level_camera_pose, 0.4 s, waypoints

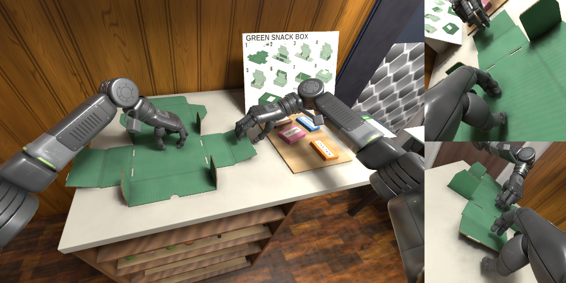R 136 410 452, -37 93 -5, -92 -37 -15, 50, tips 15 14 124, 23 79 125, 6 79 125, -10 40 66, -21 39 60. L -113 428 425, -2 100 1, -93 -1 -37, 32, tips 15 -22 124, 23 -68 125, 6 -71 125, -10 -40 66, -22 -39 60. Base. Head -14 34. Camera 445, 3 69 72, 100 -4 0
R534603363463593495408463485050t500500500i500500500m500500500r500500500l500500500 L472607356498600501407499463032t500500500i500500500m500500500r500500500l500500500 B500500500 E500500

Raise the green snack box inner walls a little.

R534603364463593495408463485050m500501500l500500501 L471611356497600499407497463036i501492502m500498501r500500499l501500500 E503499
